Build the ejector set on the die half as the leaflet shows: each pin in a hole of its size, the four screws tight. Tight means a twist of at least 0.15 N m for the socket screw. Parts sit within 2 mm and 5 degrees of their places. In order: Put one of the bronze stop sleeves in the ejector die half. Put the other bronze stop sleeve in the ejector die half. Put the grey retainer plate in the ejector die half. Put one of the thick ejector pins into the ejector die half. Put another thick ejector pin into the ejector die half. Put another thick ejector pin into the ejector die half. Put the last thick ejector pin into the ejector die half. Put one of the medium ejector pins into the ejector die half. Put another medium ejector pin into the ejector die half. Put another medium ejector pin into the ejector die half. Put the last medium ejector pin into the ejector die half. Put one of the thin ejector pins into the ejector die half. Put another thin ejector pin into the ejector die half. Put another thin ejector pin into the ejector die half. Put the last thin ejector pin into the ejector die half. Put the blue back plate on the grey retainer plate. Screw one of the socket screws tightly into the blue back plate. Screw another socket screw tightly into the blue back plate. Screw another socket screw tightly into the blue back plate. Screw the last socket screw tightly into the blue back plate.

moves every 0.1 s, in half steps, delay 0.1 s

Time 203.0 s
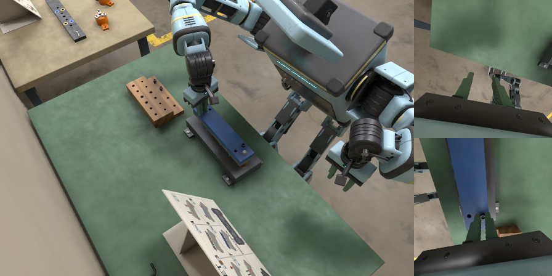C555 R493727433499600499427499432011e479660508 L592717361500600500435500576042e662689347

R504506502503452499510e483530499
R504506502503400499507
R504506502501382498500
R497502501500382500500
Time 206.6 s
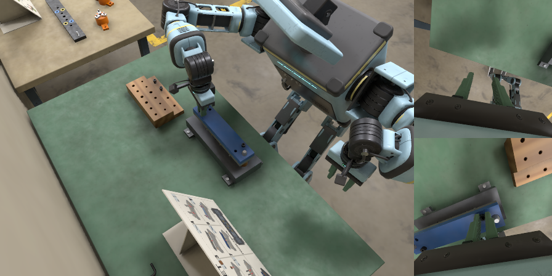C555 R493728433500600500467500594011e470683506 L592717361500600500435500576042e662689347

R503500499502618501500
R503500499502618501500e506478501
R503500499500618500500
R503500499500618500500
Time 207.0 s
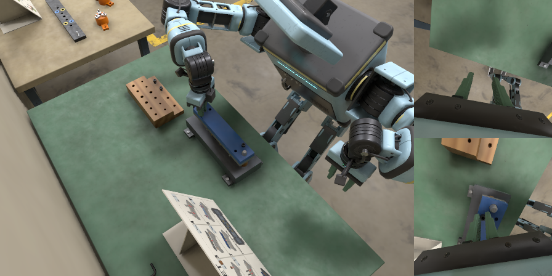C555 R493728433500600501553500585011e471679506 L592717361500600500435500576042e662689347

R501500498500618500500e506480501
R501500498500618500500
R501500498501618503500
R501500498502616501500e508480497
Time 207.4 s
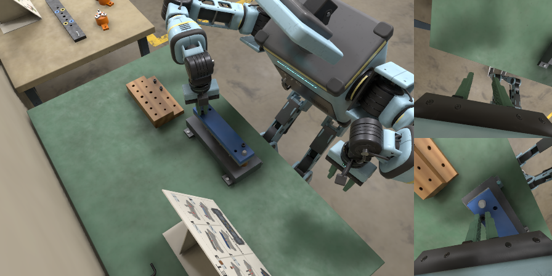C555 R493728433500600500599500511011e472675507 L592717361500600500435500576042e662689347

R501500498500618500500
R501500498499620502500
R501500498499618502500e511474501
R501500498499618502500
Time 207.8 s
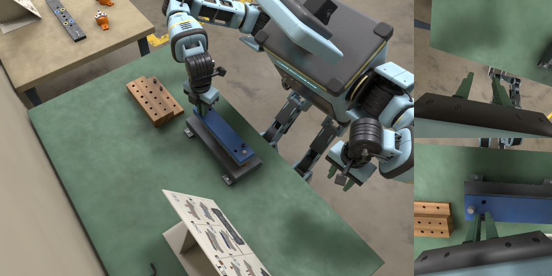C555 R493728433500600500571500429011e473672507 L592717361500600500435500576042e662689347

R501500498500618500500
R503500499500618500500e512476499
R503500499502618501500
R503500499502618501500
